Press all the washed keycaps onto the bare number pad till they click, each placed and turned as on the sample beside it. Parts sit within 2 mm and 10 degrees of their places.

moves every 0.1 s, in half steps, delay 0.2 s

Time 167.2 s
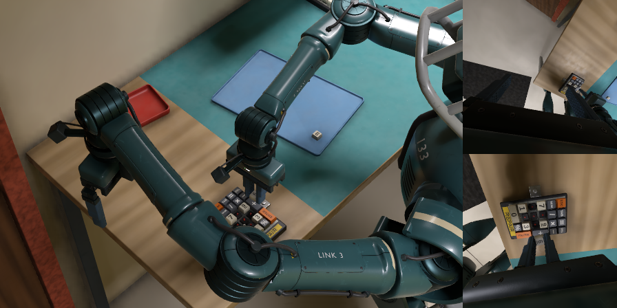C551 R505823484501600501426500567018e551751539 L448760444499600501548499588110e498728393

hold
hold
hold
hold
R500504502
R500506500
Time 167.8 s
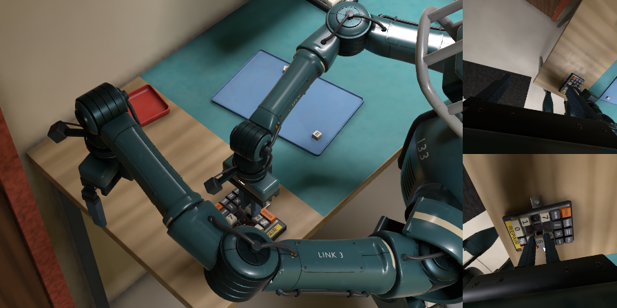C551 R504826481501600500429501570018e550753537 L448760444500600501548499588110e498728393

R500506500
R500504500
hold
hold
hold
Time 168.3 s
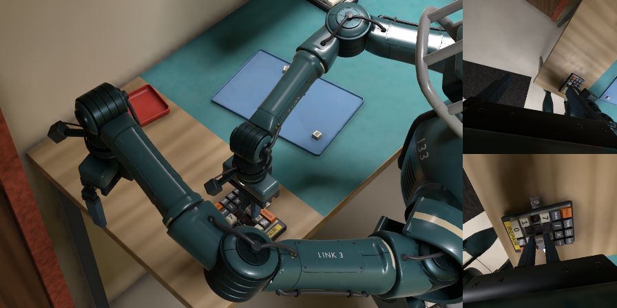C551 R504827481501600500429501570018e550754537 L448760444500600501548499588110e498728393

R500500500500502500510
R500500500500502500503
hold
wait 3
R500494500
R500490500500500500479
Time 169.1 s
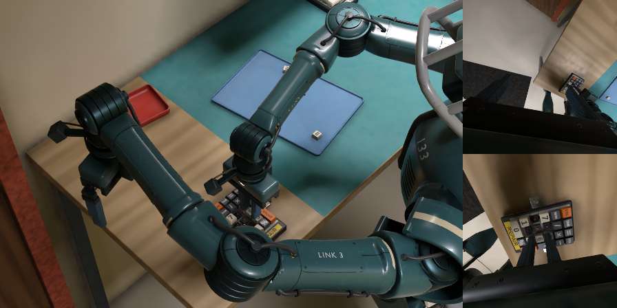C551 R504827481501600500430501571021e550754537 L448760444500600501548499588110e498728393

R500492500
hold
hold
hold
R500508500
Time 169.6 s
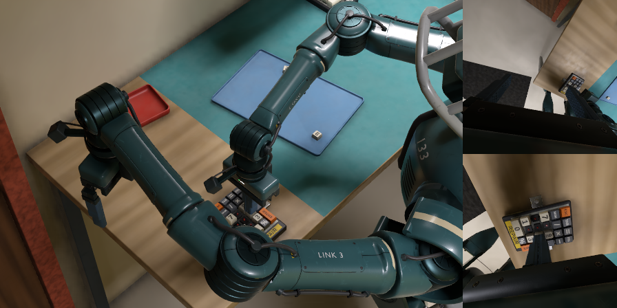C551 R504825481501600500430501571000e550753537 L448760444500600501548499588110e498728393

R500518500
R500522500
R500524500
hold
R500524500
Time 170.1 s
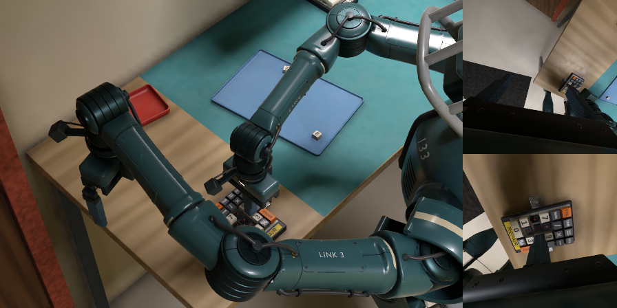C551 R504827481501600500430501571000e550754537 L449759444499600501548499588110e498728393

hold
hold
R500506500
R502490502500498500523
R504478509500496500500
R506472520500494500500
